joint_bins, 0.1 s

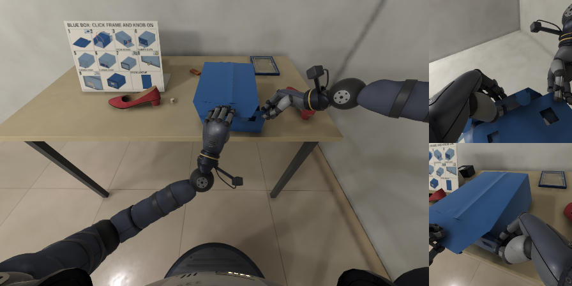R joints 122 59 -133 109 111 -18 45, 558 -169 104, -6 67 -74, 100 7 -1, 0, tips 14 39 124, 20 50 125, 2 50 125, -11 43 119, -27 49 110. L joints 23 17 -58 109 -99 -42 110, 523 -52 129, 92 -39 0, 0 0 -100, 8, tips 15 -35 124, 21 -58 126, 4 -58 125, -13 -58 121, -27 -60 110. Torso joints 511. Base. Head 0 50. Camera 127 0 458, 64 0 -77, 0 -100 0

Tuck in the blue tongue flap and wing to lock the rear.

128 128 128 128 128 128 128 0 128 128 128 128 128 128 128 128 128 128 128 128 128 128 128 128 128 128 128 128 128 128 0 128 127 128 128 130 128 128 129 128 128 129 128 128 130 128 128 128 128 128 128 128
